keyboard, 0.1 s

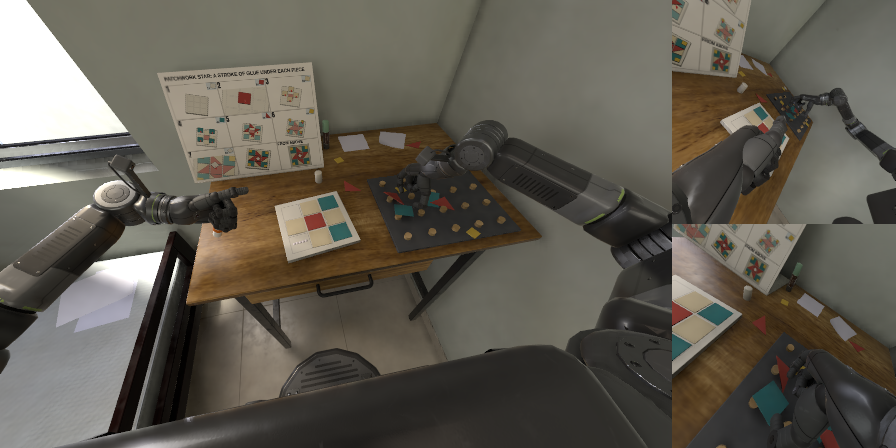R 195 442 427, -13 97 -19, -33 14 93, 34, tips 15 13 111, 16 81 111, 6 43 75, -10 40 66, -22 39 60. L -198 364 276, 80 17 -58, -55 -20 -81, 0, tips 54 -100 78, 23 -47 56, 6 -37 55, -12 -35 50, -28 -39 63. Base. Head -10 52. Camera 1473, 0 79 61, 100 0 0

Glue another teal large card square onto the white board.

R> w1 q4
